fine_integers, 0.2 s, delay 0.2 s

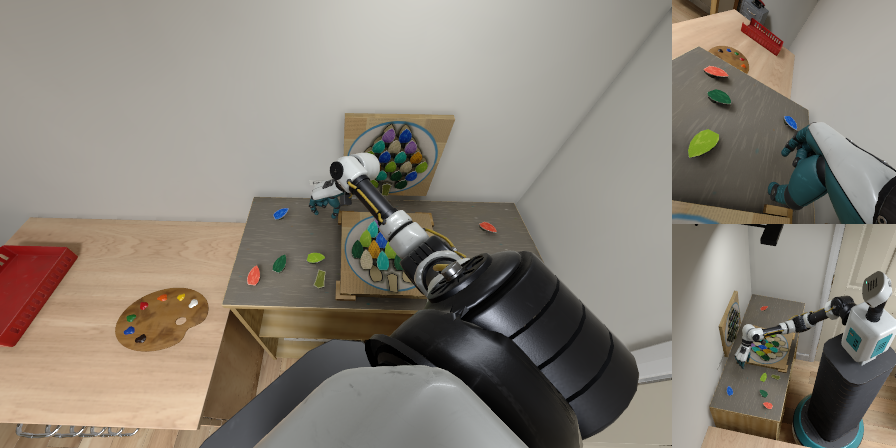R 501 -382 86, -2 1 -100, 82 57 -1, 26, tips 15 18 124, 15 75 125, 6 44 74, -10 41 66, -21 39 59. Base. Head -40 52. Camera 53 -52 746, 47 -40 -79, -64 -77 0
50084,-38241,8561,-14508,-27652,-32,2636,1492,1803,12448,1525,7506,12520,647,4374,7382,-975,4062,6627,-2106,3883,5947,0,0,0,-6993,9066

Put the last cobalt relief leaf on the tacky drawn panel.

49887,-38368,8612,-14526,-27665,-54,2676,1503,1805,12382,1521,7494,12520,648,4385,7348,-978,4064,6645,-2073,3903,5903,2093,3329,1114,-6983,9058
